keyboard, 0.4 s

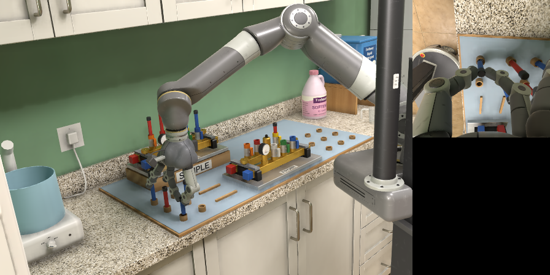R -117 535 1119, -4 100 4, -65 -5 76, 10, tips 0 -17 175, 30 118 163, 0 16 177, -30 117 163. Camera 1502, -3 31 95, 100 9 0

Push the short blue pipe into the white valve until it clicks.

> d40 r56 w38 x10 thumb 0 1 0 index 0 -9 6 middle 0 -2 -1 ring 0 -10 7
